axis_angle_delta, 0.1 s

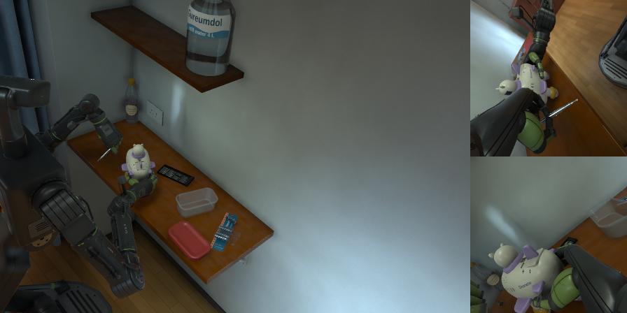R 463 20 81, 44 88 -20, 89 -45 -1, 73, tips 16 3 125, 20 92 126, 4 90 125, -12 85 121, -28 104 102. L 436 182 111, 28 21 -94, -8 98 20, 0, tips 20 -39 105, 19 -55 107, 7 -45 63, -10 -44 56, -22 -42 51. Base. Camera -292 -1062 1271, 61 49 -62, 71 -70 14

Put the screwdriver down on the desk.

right position: 0.0 0.1 0.0; gripper: 5.8; thumb: 0.4 5.4 -1.3; index: -0.1 -3.7 -0.5; middle: 0.2 -2.0 -0.3; ring: 0.0 0.0 0.0; little: 0.0 0.1 -0.1
left position: 0.1 3.5 -3.9; rotation: -0.29 0.88 -0.37 16.9; gripper: 0.0; thumb: 0.4 -2.6 -2.0; index: 0.8 2.7 -2.8; middle: 0.0 0.0 -0.1; ring: 0.0 0.0 0.0; little: 0.1 0.0 0.0
base: 0.0 0.0 0.0
